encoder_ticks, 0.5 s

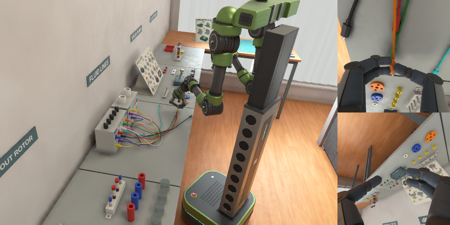R joints 16 -16 141 -30 -97 -95, 398 -339 1087, 47 6 -88, 17 97 16, 47, tips 0 -33 130, 12 32 131, -12 31 130. L joints -33 -5 99 -36 -74 -106, 450 52 889, 8 -9 -99, 82 57 1, 2, tips 0 8 125, 12 -12 130, -12 -12 130. Torso joints 758. Base. Camera -547 1418 1895, 52 -67 -53, -76 -65 7
2225,1862,3657,1711,947,965,47,0,-33,130,12,32,131,-12,31,130,1676,1989,3176,1636,1210,846,2,0,8,125,12,-12,130,-12,-12,130,758,0,0,2048

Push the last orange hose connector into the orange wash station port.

2225,1861,3657,1711,947,965,47,0,-33,129,12,32,131,-12,32,130,1870,2087,3104,1585,996,1052,0,0,-10,112,12,6,118,-12,7,118,758,0,0,2048
